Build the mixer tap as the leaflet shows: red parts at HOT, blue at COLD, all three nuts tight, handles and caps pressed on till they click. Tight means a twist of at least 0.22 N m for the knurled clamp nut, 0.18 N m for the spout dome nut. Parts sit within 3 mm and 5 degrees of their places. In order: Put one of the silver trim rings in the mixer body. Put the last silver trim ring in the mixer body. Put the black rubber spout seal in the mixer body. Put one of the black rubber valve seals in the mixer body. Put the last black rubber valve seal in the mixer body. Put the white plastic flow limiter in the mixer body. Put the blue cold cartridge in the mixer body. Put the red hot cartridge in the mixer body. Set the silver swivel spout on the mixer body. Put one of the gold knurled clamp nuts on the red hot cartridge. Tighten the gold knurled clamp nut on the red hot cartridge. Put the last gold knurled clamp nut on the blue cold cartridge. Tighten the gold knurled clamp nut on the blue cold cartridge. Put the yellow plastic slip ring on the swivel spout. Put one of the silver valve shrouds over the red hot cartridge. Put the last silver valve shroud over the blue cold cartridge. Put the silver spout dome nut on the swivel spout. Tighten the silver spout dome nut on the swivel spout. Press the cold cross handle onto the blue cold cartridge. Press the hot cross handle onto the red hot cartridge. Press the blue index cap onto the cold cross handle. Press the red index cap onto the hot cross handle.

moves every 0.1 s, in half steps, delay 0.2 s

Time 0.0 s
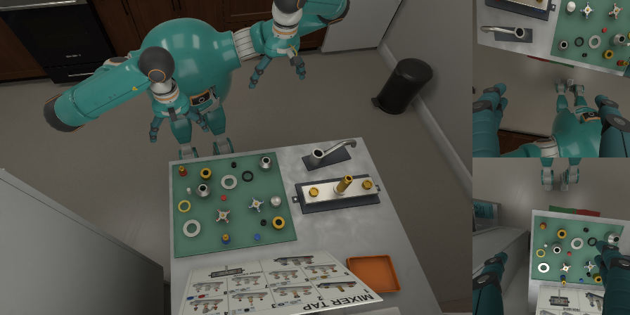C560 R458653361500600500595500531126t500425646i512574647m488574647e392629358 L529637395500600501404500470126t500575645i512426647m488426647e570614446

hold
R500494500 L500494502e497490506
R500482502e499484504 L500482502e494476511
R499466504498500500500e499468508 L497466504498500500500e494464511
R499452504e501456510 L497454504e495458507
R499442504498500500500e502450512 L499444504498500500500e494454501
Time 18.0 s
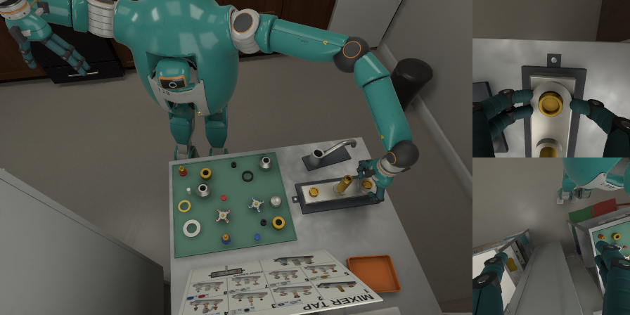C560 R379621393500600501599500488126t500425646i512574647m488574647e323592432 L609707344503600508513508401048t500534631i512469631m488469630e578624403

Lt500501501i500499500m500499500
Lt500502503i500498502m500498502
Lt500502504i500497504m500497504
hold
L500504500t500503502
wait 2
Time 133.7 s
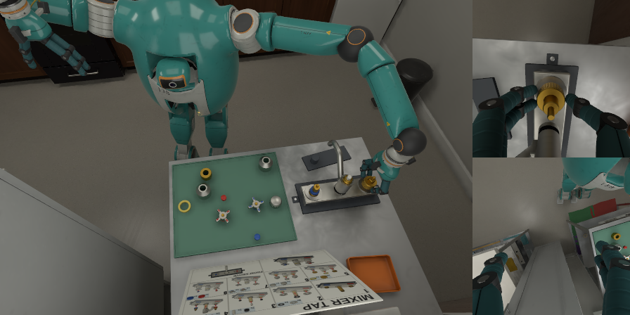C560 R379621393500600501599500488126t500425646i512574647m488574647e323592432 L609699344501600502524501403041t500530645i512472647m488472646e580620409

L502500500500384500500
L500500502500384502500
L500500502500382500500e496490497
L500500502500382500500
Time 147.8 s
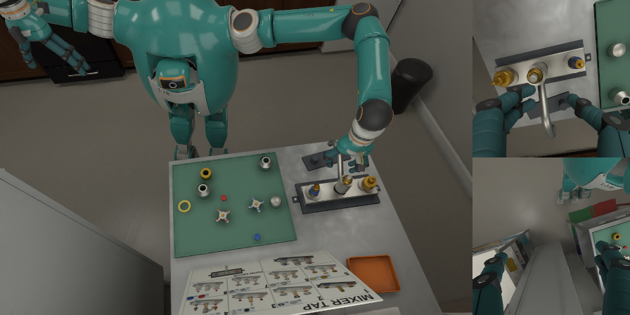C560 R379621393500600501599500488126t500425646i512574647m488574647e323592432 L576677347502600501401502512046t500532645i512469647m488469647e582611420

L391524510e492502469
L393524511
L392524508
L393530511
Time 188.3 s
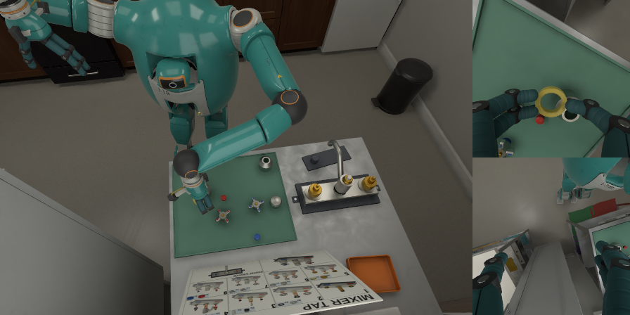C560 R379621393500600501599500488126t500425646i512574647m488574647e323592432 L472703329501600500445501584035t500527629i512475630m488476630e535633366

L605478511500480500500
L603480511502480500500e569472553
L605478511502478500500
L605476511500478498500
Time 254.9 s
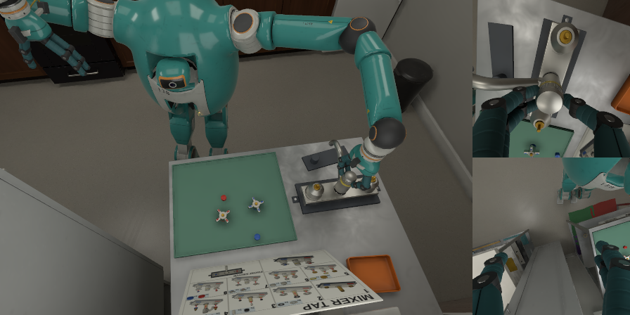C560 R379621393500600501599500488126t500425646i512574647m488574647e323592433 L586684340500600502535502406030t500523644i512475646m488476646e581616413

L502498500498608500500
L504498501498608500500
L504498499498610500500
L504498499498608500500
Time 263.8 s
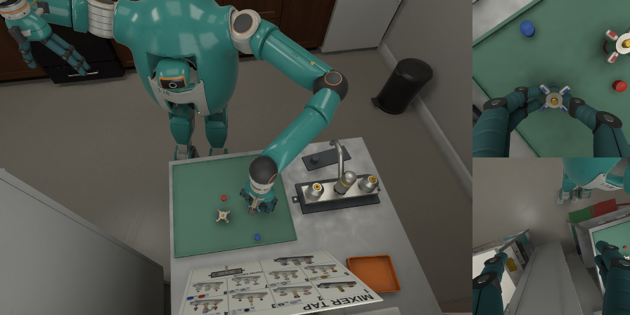C560 R379621393500600501599500488126t500425646i512574647m488574647e323592432 L517708328501600501408500540028t500522645i512478646m488477646e563634384

L588446517500514500500
L594446518502514500500
L594446518502514500500
L592446518500514500500
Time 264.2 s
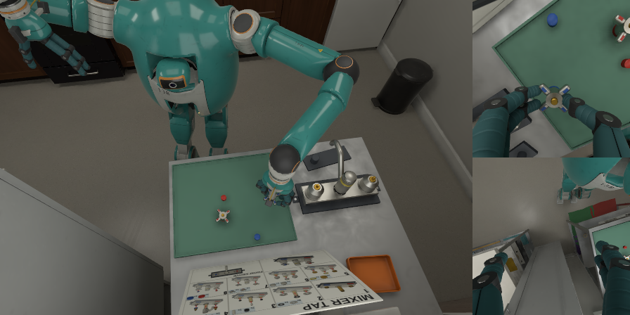C560 R379621393500600501599500488126t500425646i512574647m488574647e323592432 L532697330501600500412500547028t500522645i512478646m488477646e571627392

L592448518500514500500
L593450516500512500500
L577468513500510498500
L555496510500508498500
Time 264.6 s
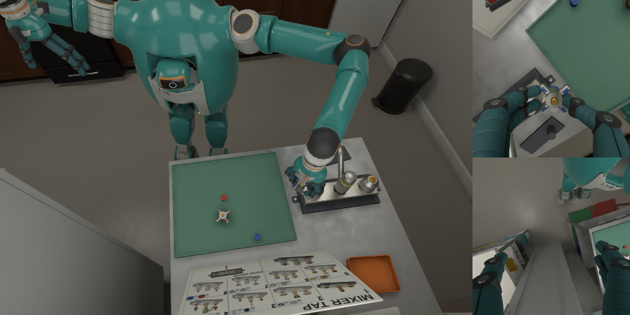C560 R379621393500600501599500488126t500425646i512574647m488574647e323592432 L552685334500600501417500556028t500522645i512478646m488477646e577620403

L530512504
hold
L502500500
hold
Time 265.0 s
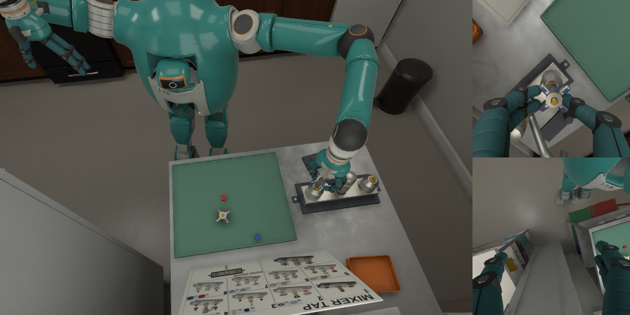C560 R379621393500600501599500488126t500425646i512574647m488574647e323592432 L564683336500600501420500561028t500522645i512478646m488477646e580618408

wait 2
L500502500
L500506500
L500510500
L500510500
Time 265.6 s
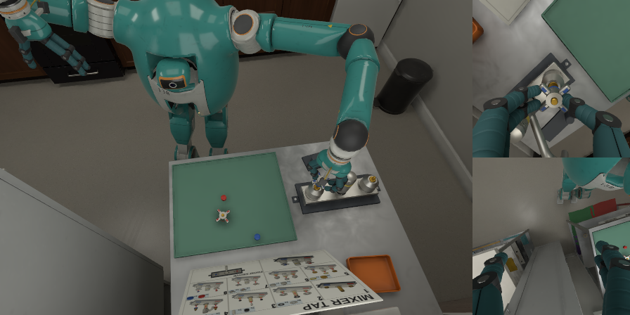C560 R379621393500600501599500488126t500425646i512574647m488574647e323592432 L565683336501600501420500560028t500522645i512478646m488477646e580618409

L500510500500500502500
L500510500
L500510500
L500510500
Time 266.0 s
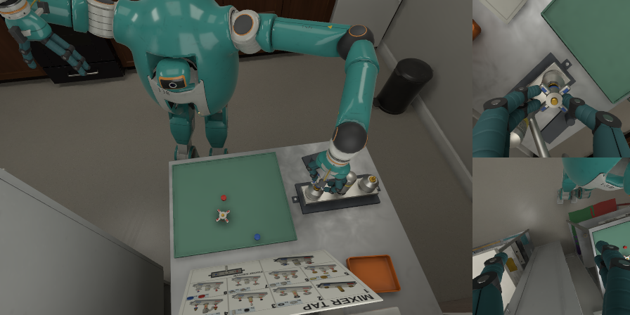C560 R379621393500600501599500488126t500425646i512574647m488574647e323592432 L565685336500600501420499560028t500522645i512478646m488477646e580619408

L500510500
L500510500
L500510500
L500510500
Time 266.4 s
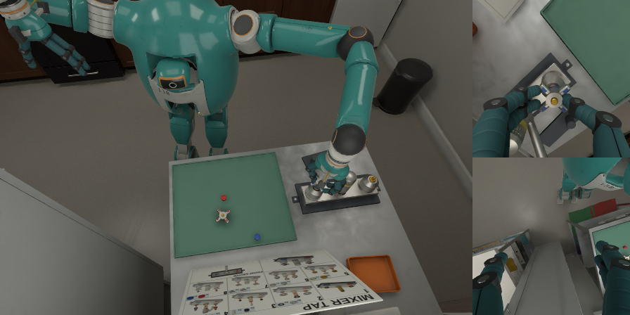C560 R379621393500600501599500488126t500425646i512574647m488574647e323592432 L565687336500600501420499560028t500522645i512478646m488477646e580620408

Le498494498
L500506502
hold
hold
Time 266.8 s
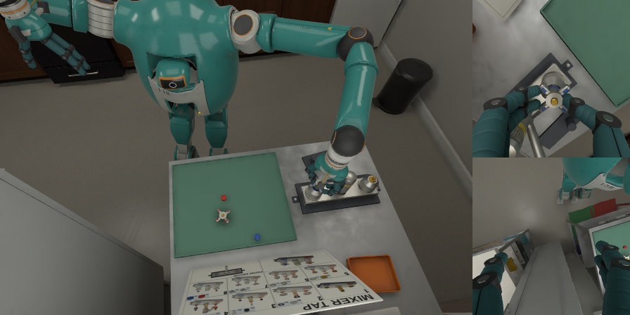C560 R379621393500600501599500488126t500425646i512574647m488574647e323592432 L565688336500600501420499560028t500522645i512478646m488477646e580619408

hold
L500500500
hold
hold
hold
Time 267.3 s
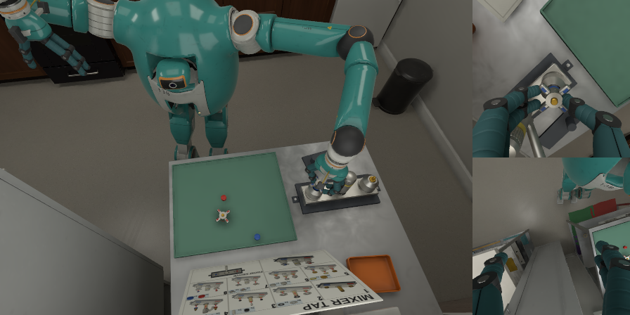C560 R379621393500600501599500488126t500425646i512574647m488574647e323592432 L565688336500600501420499560028t500522645i512478646m488477646e580619408

L500500500
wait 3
Lt500491497i500508498m500508498
Lt500497499i500502499m500502499
Lt500501500i500499500m500499500
Lt500502500i500498500m500498500
Lt500503500i500497500m500497500
Lt500505500i500495500m500496500
Lt500507500i500493500m500493500
Lm500495500
Li500497500
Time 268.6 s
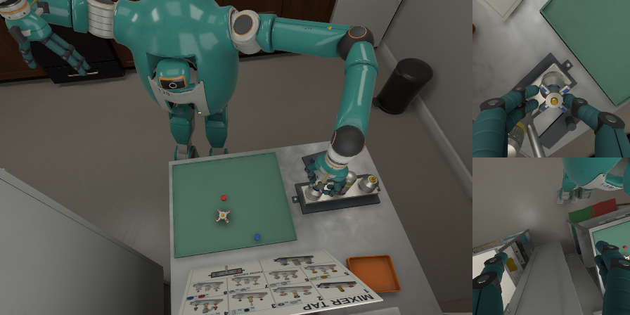C560 R379621393500600501599500488126t500425646i512574647m488574647e323592432 L565688336500600501420499560037t500527645i512473646m488473646e580619408

hold
L500496500
L496478499
L484460498
L455456489500494500500
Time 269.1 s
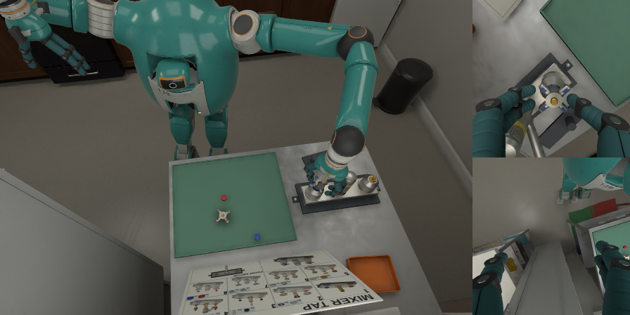C560 R379621393500600501599500488126t500425646i512574647m488574647e323592432 L565688336500600501420499560046t500532645i512469646m488469646e580619408

L426468483500486500500
L408490478500482498500
L401510475500480500500
L399522475500480500500
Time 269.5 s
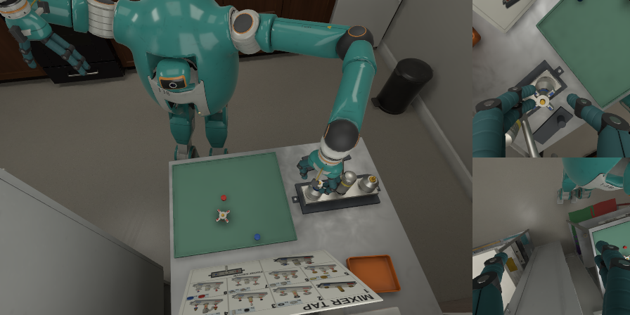C560 R379621393500600501599500488126t500425646i512574647m488574647e323592432 L556680334500600501417499556046t500532645i512469646m488469646e578618405

L401526475500480500500
L403530476500480500500
L403530476500480500500e454520443
L403530476500480500500e448518442
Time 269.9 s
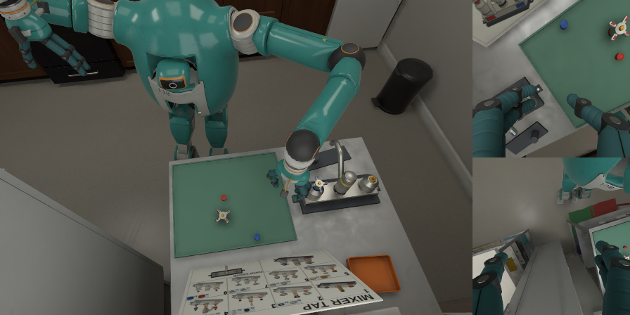C560 R379621393500600501599500488126t500425646i512574647m488574647e323592432 L537683330501600501411500545046t500532645i512469646m488469646e571623393

L403530476500480500500
L402532478500480500500
L404530476500480500500
L408534476498480500500
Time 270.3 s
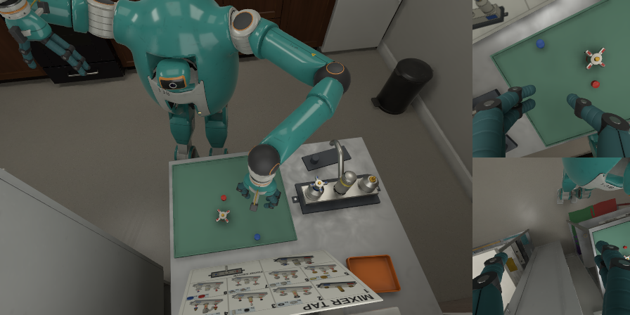C560 R379621393500600501599500488126t500425646i512574647m488574647e323592432 L513691324501600501404501529046t500532645i512469646m488469646e560628380

L418536480498484500500
L442534485500488502500
L469530491500494502500
L488520496
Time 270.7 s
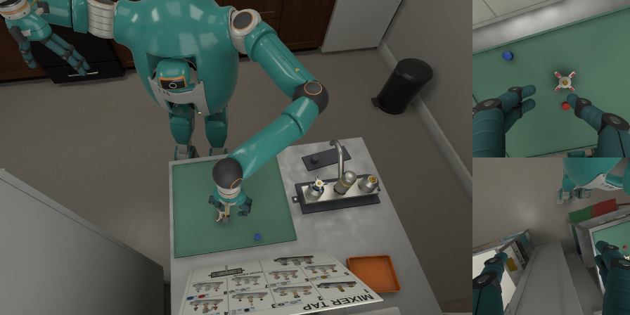C560 R379621393500600501599500488126t500425646i512574647m488574647e323592432 L493698319501600501401501516046t500532645i512469646m488469646e546633371

hold
hold
L500502502
L502514502500498500500
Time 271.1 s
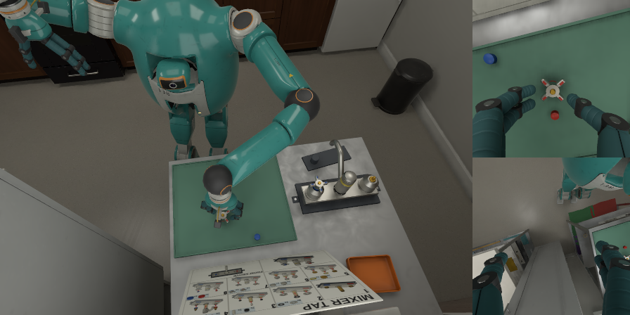C560 R379621393500600501599500488126t500425646i512574647m488574647e323592432 L489702318501600501401501513046t500532645i512469646m488469646e542636369

L504526501500496500500
L502530500
L500526500
L500520500
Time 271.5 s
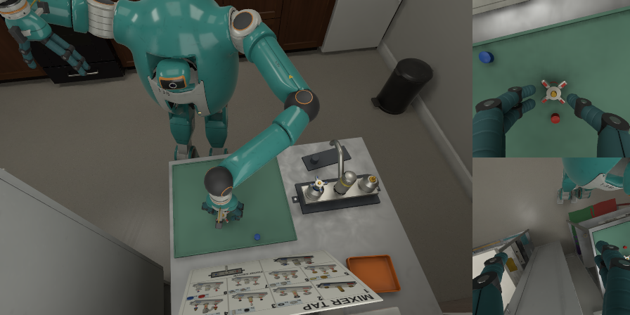C560 R379621393500600501599500488126t500425646i512574647m488574647e323592432 L489705318501600501401501512046t500532645i512469646m488469646e542637369

L500516500
hold
hold
hold
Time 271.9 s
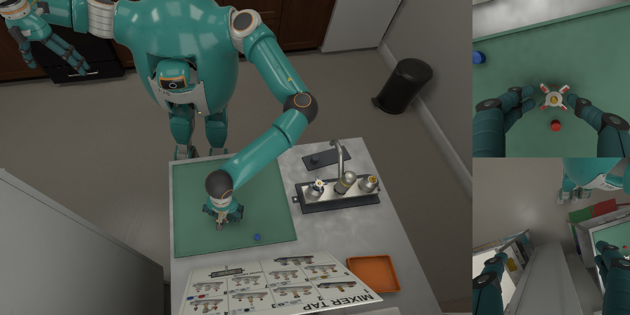C560 R379621393500600501599500488126t500425646i512574647m488574647e323592432 L489710318501600501401501511046t500532645i512469646m488469646e542640369

Lt500497500i500504500m500503500
Lt500489500i500512500m500511500
hold
Lt500489500i500512500m500511500
Lt500499500i500500499m500499500
Lt500495498i500503498m500503499
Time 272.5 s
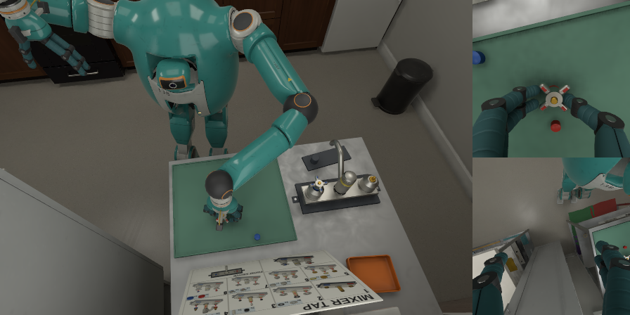C560 R379621393500600501599500488126t500425646i512574647m488574647e323592432 L489710318501600501401501511031t500524645i512477647m488475646e542640369

Lt500490496i500507497m500507497
Lt500488495i500509497m500509497
Lt500487496i500511497m500511497
L500492500
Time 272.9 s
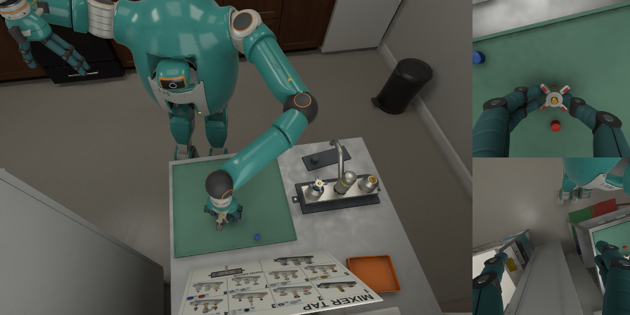C560 R379621393500600501599500488126t500425646i512574647m488574647e323592432 L489710318501600501401501511029t500523645i512478646m488476646e542640369

L502484500
L516472502498496500500
L535466509500492500500
L562462515500486500500
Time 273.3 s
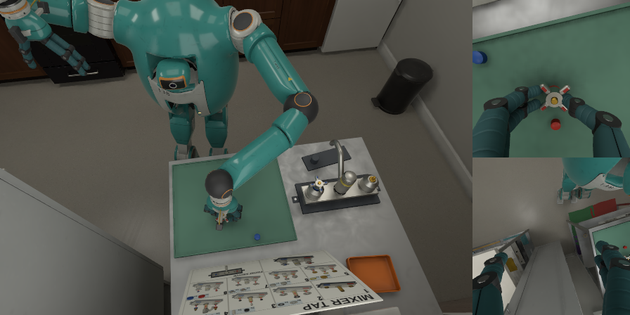C560 R379621393500600501599500488126t500425646i512574647m488574647e323592432 L490709318501600501401501511028t500523645i512478646m488477646e542639369

L582460520500480500500t500486495i500511497m500511497
L592460522500476500500
L594460522502476500500
L594460522502476500500
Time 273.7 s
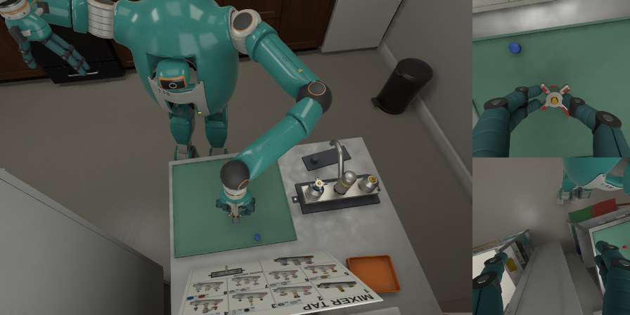C560 R379621393500600501599500488126t500425646i512574647m488574647e323592432 L502701321501600500400501501028t500523645i512479646m488477646e552634375

L594460522500476500500
L594460522500476500500
L596460522500476500500
L594460522502476500500
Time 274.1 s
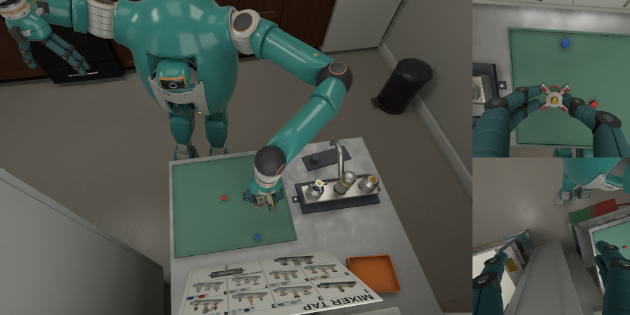C560 R379621393500600501599500488126t500425646i512574647m488574647e323592432 L522692326501600500401501483028t500523645i512479646m488477646e565628386

L594462522502476500500e533466553
L594462520500476500500
L596462520500476500500
L596464520500476500500
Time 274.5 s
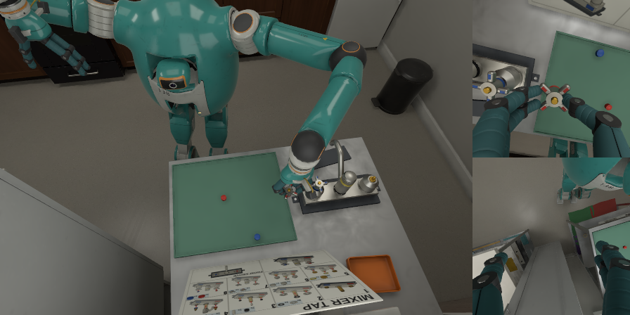C560 R379621393500600501599500488126t500425646i512574647m488574647e323592432 L542683330500600500406500466028t500523645i512479646m488477646e574621397

L598470522500476500500
L600474523500476498500
L600476521500478498500
L602480521500476500500
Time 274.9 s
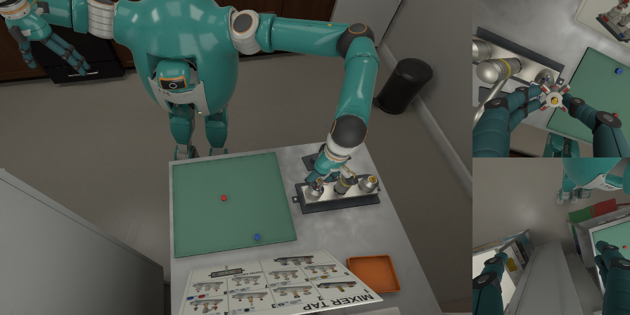C560 R379621393500600501599500488126t500425646i512574647m488574647e323592432 L563676335500600500414500449028t500523645i512479646m488477646e579616408

L602488521500476500500
L600502521500476500500
L598518522500476498500
L590534519500478498500
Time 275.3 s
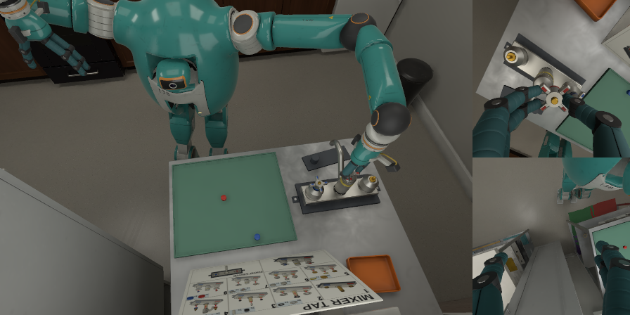C560 R379621393500600501599500488126t500425646i512574647m488574647e323592432 L585671340500600500424500435028t500523645i512479646m488477646e581614414

L580542518500480498500
L557540512498484500500
L535534507498490500500
L516520504
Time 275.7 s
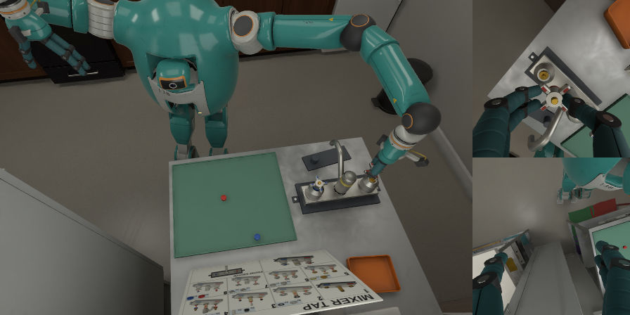C560 R379621393500600501599500488126t500425646i512574647m488574647e323592432 L603677344500600501434501425028t500523645i512479646m488477646e582616415

hold
hold
hold
L500500498
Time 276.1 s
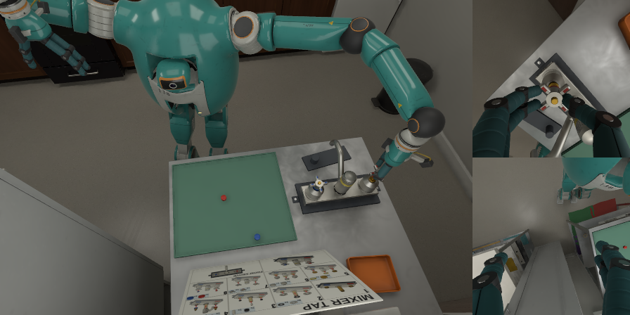C560 R379621393500600501599500488126t500425646i512574647m488574647e323592432 L609682345500600500439500421028t500523645i512479646m488477646e582617415

L498504498502498500500
L498508498504498501500
L500512500
L500512500
L500512500
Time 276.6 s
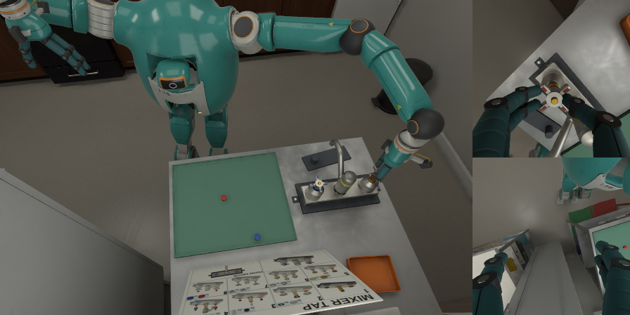C560 R379621393500600501599500488126t500425646i512574647m488574647e323592432 L609683345500600501440501420028t500523645i512479646m488477646e582618414

L500510500
L500512500
L498512500
L498512500
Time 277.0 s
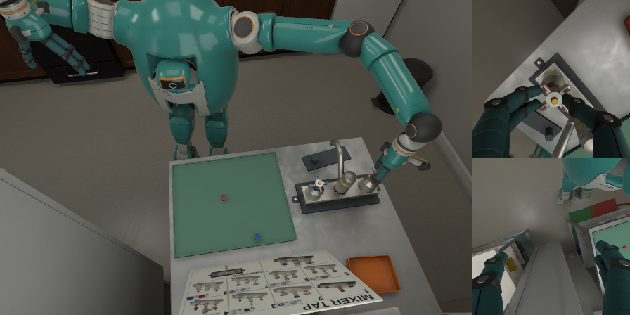C560 R379621393500600501599500488126t500425646i512574647m488574647e323592432 L609686345500600502440501420028t500523645i512479646m488477646e582619413

L500510500
hold
hold
hold
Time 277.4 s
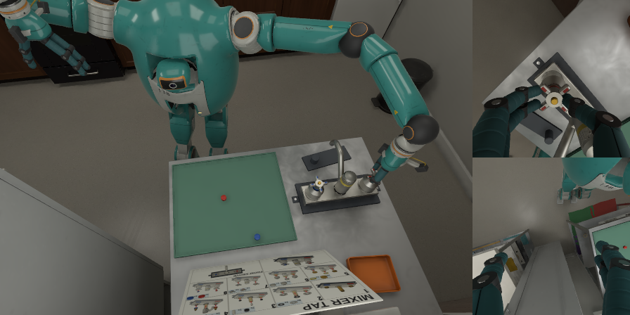C560 R379621393500600501599500488126t500425646i512574647m488574647e323592432 L609688345500600501440501420027t500522645i512479646m488477646e582619413

hold
L500500500
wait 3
Lt500488496i500509498m500510498
Lt500495498i500504499m500504499
Lt500501500i500499500m500499500
Lt500502500i500498500m500498500
Lt500503500i500497500m500497500
Lt500504500i500496500m500496500
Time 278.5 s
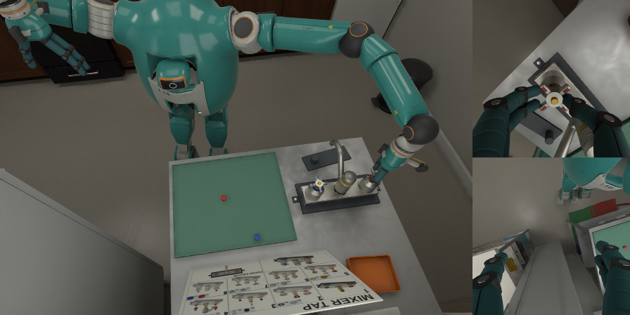C560 R379621393500600501599500488126t500425646i512574647m488574647e323592432 L609688345500600502440501420031t500524645i512477646m488475646e582619413

hold
Li500497500
Lt500502500i500497500
L500492500
L500484500
L500478500
L500480498
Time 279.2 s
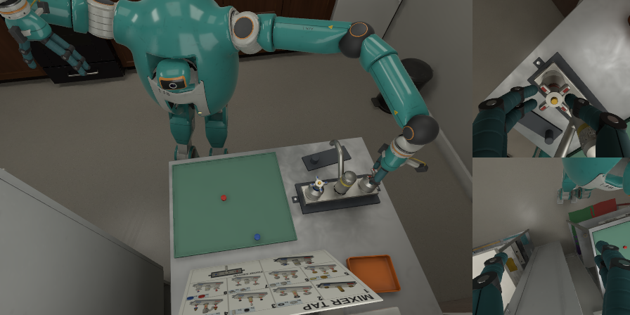C560 R379621393500600501599500488126t500425646i512574647m488574647e323592432 L609688345500600502440501420040t500529645i512472647m488471646e582619413

L500486498
Lt500501500
hold
hold
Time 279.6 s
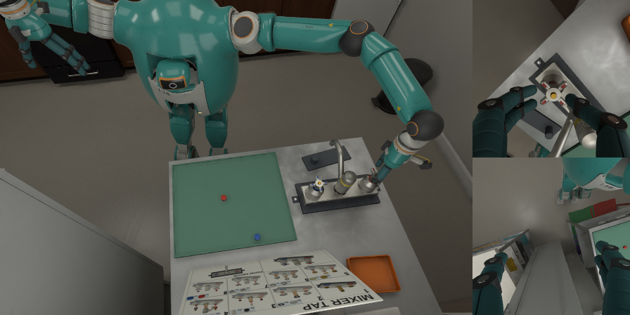C560 R379621393500600501599500488126t500425646i512574647m488574647e323592432 L609684345500600501440501420041t500529645i512471647m488471646e582618413

Lt500501501i500499501m500498501
Lt500510504i500490503m500489503
Lt500525504i500477503m500477503
Lt500537501i500464501m500464501
Lt500533498i500465498m500465498
Li500476496m500475496
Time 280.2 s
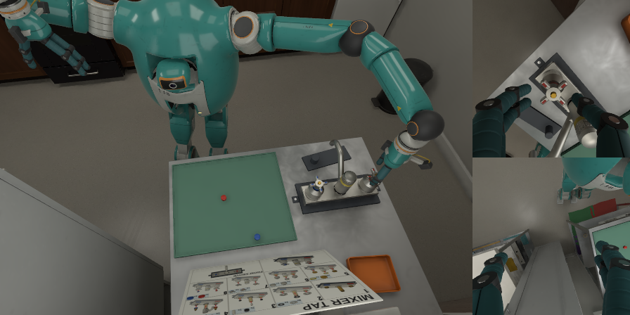C560 R379621393500600501599500488126t500425646i512574647m488574647e323592432 L609684345500600501440501420072t500546649i512457650m488457650e582618413

Lt500512497i500488497m500488497
hold
hold
L485484494500502500500t500494500i500507500m500507500
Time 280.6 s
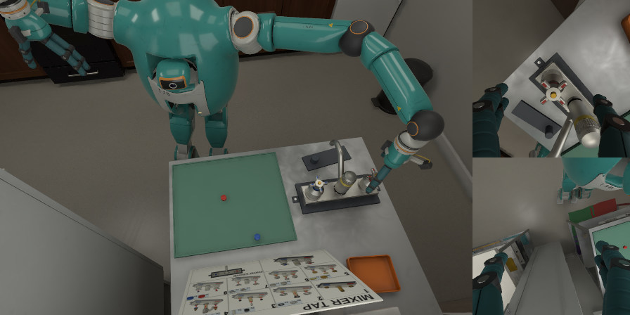C560 R379621393500600501599500488126t500425646i512574647m488574647e323592432 L609684345500600502440501420126t500574646i512427647m488427647e582618413

L466468485500506500500t500487500i500512500m500512500
L437466473500510500500i500511500m500511500
L415474461500514500500t500491499i500510499m500510499
L403482456500518500500t500493499i500510499m500511499
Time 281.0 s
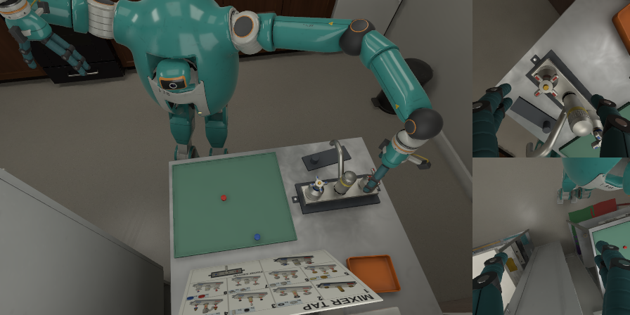C560 R379621393500600501599500488126t500425646i512574647m488574647e323592432 L604679343500600501438501422114t500566646i512435647m488435647e582617413

L403484456500518500500t500494500i500511500m500511500
L401488455500518500500t500494500i500512500m500512500
L401494455500518500500t500493500i500512497m500513496
L401506455500520500500t500492500i500512494m500512493
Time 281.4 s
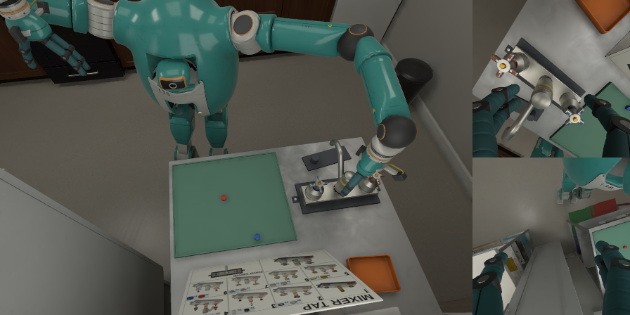C560 R379621393500600501599500488126t500425646i512574647m488574647e323592432 L584676333501600501428501430093t500558646i512447647m488448646e580618408

L403518456500520500500t500492500i500513487m500513486
L405530456500518502500t500492498i500512486m500512487
L409538458500518500500t500491495i500511490m500511491e465520446
L411546459500518500500t500491491i500510495m500511496e461522448
